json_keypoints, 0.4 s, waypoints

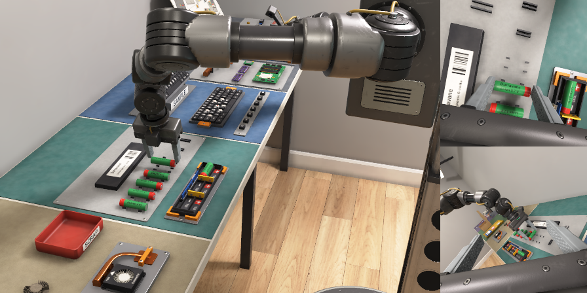R 441 -122 256, 52 85 -7, 77 -51 -39, 110. L 575 141 42, 2 -33 -94, -100 -6 0, 64. Camera 25 1271 745, 29 -83 -48, -94 -34 2
{"right": {"points": [378.0, -223.9, 264.1, 390.7, -89.1, 280.9, 490.8, -154.9, 230.4]}, "left": {"points": [572.8, 180.7, 155.6, 533.5, 138.7, 42.2, 617.3, 143.4, 42.4]}}

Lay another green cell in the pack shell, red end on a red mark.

{"right": {"points": [377.6, -224.0, 264.4, 390.3, -89.1, 281.2, 490.4, -154.9, 230.7]}, "left": {"points": [543.8, 177.8, 177.2, 519.9, 129.3, 63.8, 590.9, 150.3, 64.0]}}
